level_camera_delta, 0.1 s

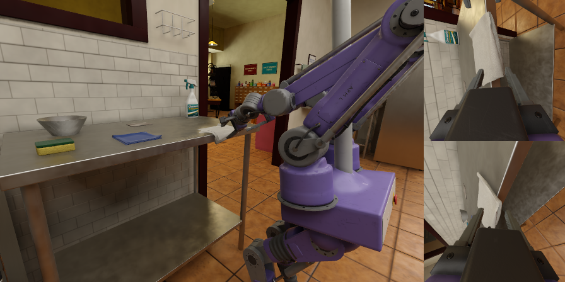R 176 165 996, -83 51 24, 46 86 -23, 50. L 68 180 886, -31 54 79, 42 82 -40, 50. Camera 1102, 0 25 97, 100 -2 0

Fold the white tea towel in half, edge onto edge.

R494510489493512503500 L499500499502502504500
